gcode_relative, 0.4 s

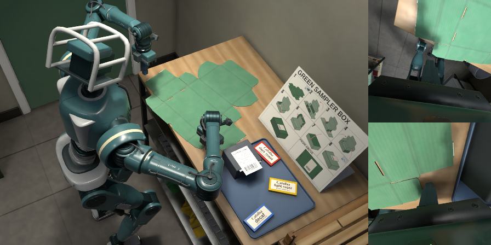R 408 -224 12, 1 0 -100, 26 -96 0, 0. L 307 180 141, -5 -13 -99, 25 -96 12, 0. Base. Camera -161 -985 1490, 30 51 -81, 88 -47 3

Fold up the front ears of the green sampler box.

T2 G91 G1 X-4.0 Y-12.0 Z-5.0 A6.5 B-2.2 C0.7 S0.5
